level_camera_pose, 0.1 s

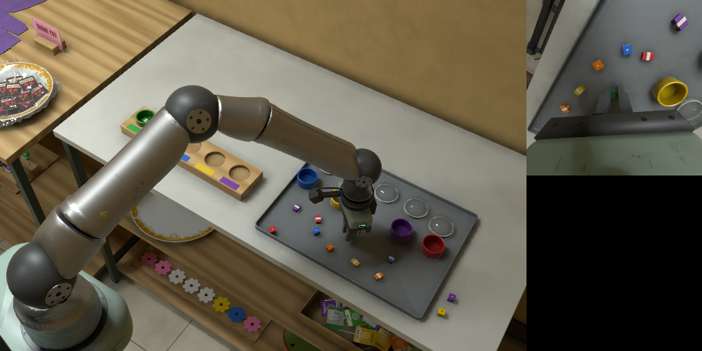R 202 1151 786, 0 100 0, -18 0 98, 13. Base. Camera 1181, 1 77 64, 100 -1 0
R550788447500600500482500598013 B500500500

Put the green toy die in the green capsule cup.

R547784449500600500480500598008
